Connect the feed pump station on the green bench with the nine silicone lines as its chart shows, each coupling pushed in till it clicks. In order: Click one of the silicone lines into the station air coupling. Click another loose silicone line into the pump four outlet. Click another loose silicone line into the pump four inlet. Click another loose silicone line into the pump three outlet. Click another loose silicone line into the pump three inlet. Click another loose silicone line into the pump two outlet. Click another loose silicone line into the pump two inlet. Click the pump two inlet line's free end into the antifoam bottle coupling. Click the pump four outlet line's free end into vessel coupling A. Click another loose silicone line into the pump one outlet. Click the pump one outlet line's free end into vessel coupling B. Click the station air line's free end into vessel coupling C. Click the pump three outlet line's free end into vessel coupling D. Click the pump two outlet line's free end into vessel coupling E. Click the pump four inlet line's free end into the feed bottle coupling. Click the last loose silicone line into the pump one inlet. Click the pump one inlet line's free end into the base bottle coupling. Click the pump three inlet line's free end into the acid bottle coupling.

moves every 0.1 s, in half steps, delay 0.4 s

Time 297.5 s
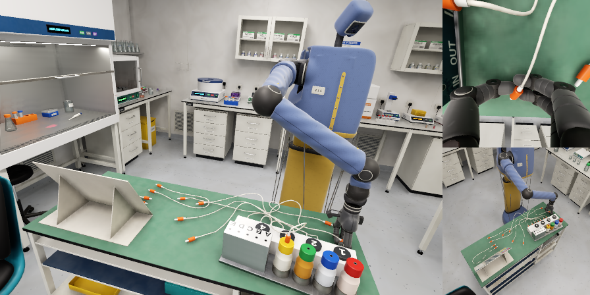C522 R632677437500600500527500596000t500487655i515502656m485515659e548540482

Rt500511495i500495497m500485494
Rt500512494i500494496m500484493
Rt500513493i500493496m500483492
hold
R503496502
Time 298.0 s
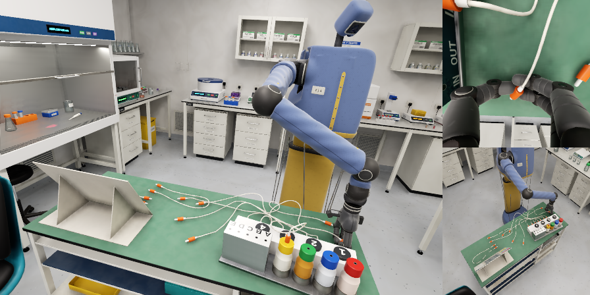C522 R632677437500600499527500596000t500487656i515502657m485515660e548540482

R503490502
R502478501t500511494i500496497m500484492
R502466501t500508496i500498499m500486494e503476495
R503460502
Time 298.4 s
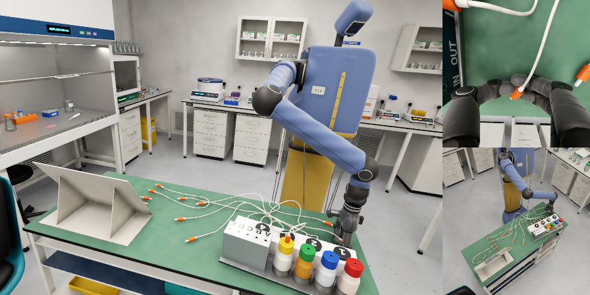C522 R632677437501600499527500596000t500488656i515501656m485515660e548540482

R504462500
R503470499
R502484501
hold
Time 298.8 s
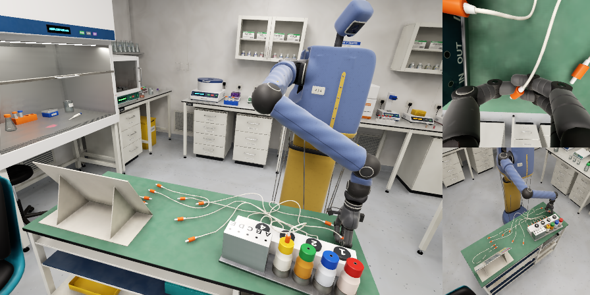C522 R632673437500600499527501596000t500488656i515500656m485516661e547537482

hold
hold
R503514502
R503528502
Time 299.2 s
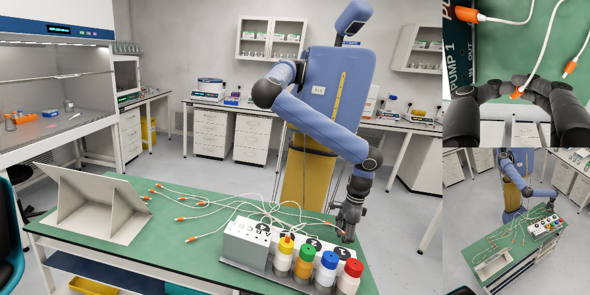C522 R632667437500600499527501596000t500488656i515501657m485516661e546533482

R503534502
R503530499
R503526499
R502518501
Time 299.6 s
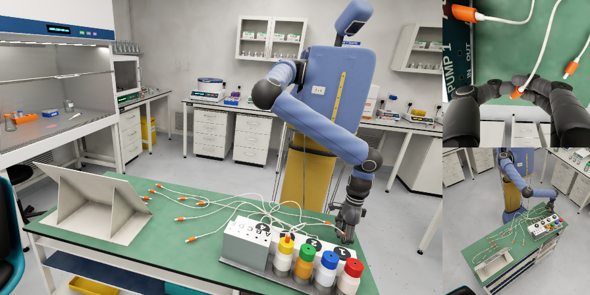C522 R632670437500600500527500596000t500488656i515501657m485516661e546534482

R502506501
hold
Rt500510495i500496498m500484493
Rt500508496i500497498m500486493
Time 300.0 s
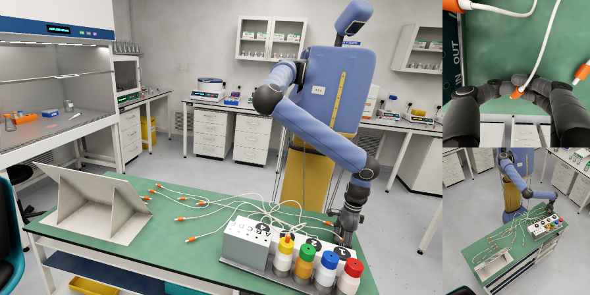C522 R632676437500600500527500596000t500488656i515501657m485516661e548539482

hold
Rt500505498i500501500m500489495
Rt500496501i500512502m500498497
Rt500489502i500515502m500505499
Rt500488502i500514501m500507498
Rt500489502i500515502m500507500
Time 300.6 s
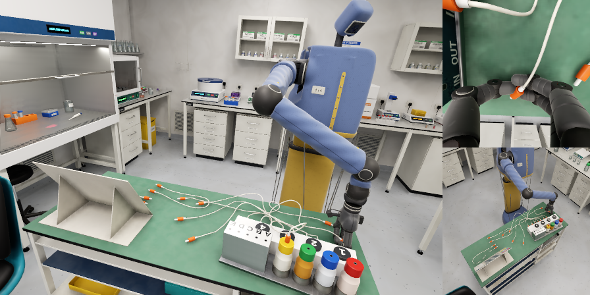C522 R632677437500600500527500596000t500488656i515501657m485516661e548540482

Rt500496501i500509501m500504500
Rt500499500
Rt500501500
hold
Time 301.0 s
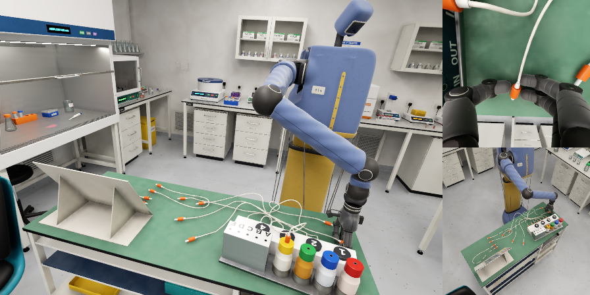C522 R632677437500600500527500596017t500478658i515515659m485520660e548540482

hold
hold
hold
hold
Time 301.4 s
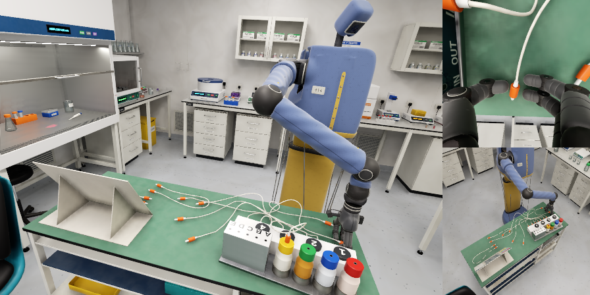C522 R632677437500600499527500596025t500475659i515522660m485523660e548540482

hold
R503486502
R503472502
R511454498
R523442494
